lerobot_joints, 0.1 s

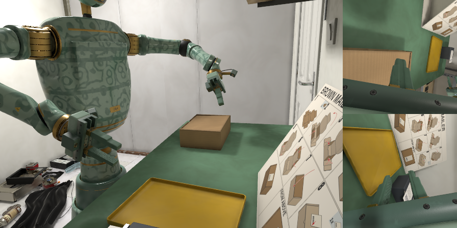R joints 83 79 -121 119 -25 -42 43, 492 -353 141, 91 17 -38, 38 1 92, 36. L joints 88 58 -103 99 109 -35 49, 544 210 158, 41 -56 -72, 0 -79 62, 0. Torso joints 387. Base. Camera 890 -713 349, -52 82 -23, 85 53 -6
{"right_j1.pos": 83.3, "right_j2.pos": 78.5, "right_j3.pos": -121.0, "right_j4.pos": 118.6, "right_j5.pos": -25.0, "right_j6.pos": -41.7, "right_j7.pos": 43.2, "right_grip.pos": 32, "left_j1.pos": 88.0, "left_j2.pos": 57.8, "left_j3.pos": -102.6, "left_j4.pos": 98.8, "left_j5.pos": 108.7, "left_j6.pos": -34.8, "left_j7.pos": 48.6, "left_grip.pos": 0, "t1.pos": 387.1, "forward.pos": 0.0, "left.pos": 0.0, "turn_left.pos": 0.0}

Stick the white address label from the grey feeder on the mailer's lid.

{"right_j1.pos": 77.3, "right_j2.pos": 81.5, "right_j3.pos": -116.9, "right_j4.pos": 108.7, "right_j5.pos": -50.5, "right_j6.pos": -36.8, "right_j7.pos": 63.4, "right_grip.pos": 32, "left_j1.pos": 88.0, "left_j2.pos": 57.8, "left_j3.pos": -102.6, "left_j4.pos": 98.8, "left_j5.pos": 108.7, "left_j6.pos": -34.8, "left_j7.pos": 48.6, "left_grip.pos": 0, "t1.pos": 387.1, "forward.pos": 0.0, "left.pos": 0.1, "turn_left.pos": 0.0}
